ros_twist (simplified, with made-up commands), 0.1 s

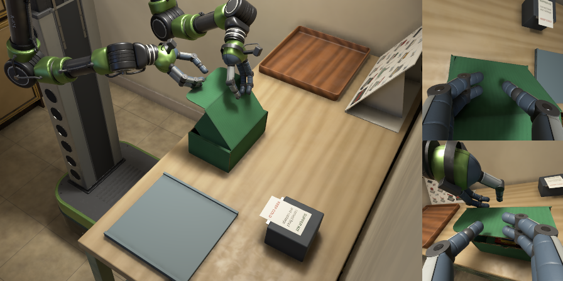R 489 -5 1089, 87 32 -37, 28 -94 -17, 28, tips 0 -23 145, 12 22 147, -12 22 147. L 608 39 1053, 42 -25 -88, -3 -96 26, 28, tips 0 23 145, 12 -22 147, -12 -22 147. Base. Camera 1058 -853 1830, -37 60 -70, 84 55 3

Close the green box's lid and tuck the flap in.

right_twist: {linear: {x: -0.014, y: 0.004, z: -0.112}, angular: {x: 0.12, y: -0.27, z: 0.00}}
right_gripper: {position: 0.028}
right_thumb: {thumb_x: 0.000, thumb_y: 0.000, thumb_z: 0.000}
right_index: {index_x: 0.000, index_y: 0.000, index_z: 0.000}
right_middle: {middle_x: 0.000, middle_y: 0.000, middle_z: 0.000}
left_twist: {linear: {x: -0.022, y: 0.001, z: -0.011}, angular: {x: 0.00, y: 0.00, z: 0.00}}
left_gripper: {position: 0.028}
left_thumb: {thumb_x: 0.000, thumb_y: 0.000, thumb_z: 0.000}
left_index: {index_x: 0.000, index_y: 0.000, index_z: 0.000}
left_middle: {middle_x: 0.000, middle_y: 0.000, middle_z: 0.000}
cmd_vel: {linear: {x: 0.000, y: 0.000}, angular: {z: 0.00}}
